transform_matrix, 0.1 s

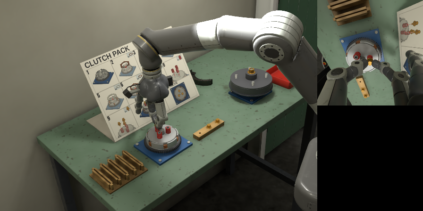R 635 87 98, -1 0 -100, 78 -62 0, 7, tips 0 -17 176, 30 95 176, 0 14 177, -30 95 176. Base. Camera 56 1055 897, 42 -72 -55, -88 -46 -7
matrix: 0.624 0.782 -0.005 0.635 0.782 -0.624 -0.002 0.087 -0.005 -0.003 -1.000 0.098; gripper: 0.007; thumb: 0.000 -0.017 0.176; index: 0.030 0.095 0.176; middle: 0.000 0.014 0.177; ring: -0.030 0.095 0.176
base: 0.000 0.000 0.000

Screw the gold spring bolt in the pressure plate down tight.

matrix: 0.918 0.397 -0.006 0.635 0.397 -0.918 0.001 0.087 -0.005 -0.003 -1.000 0.098; gripper: 0.000; thumb: 0.000 -0.006 0.171; index: 0.030 0.095 0.177; middle: 0.000 0.001 0.172
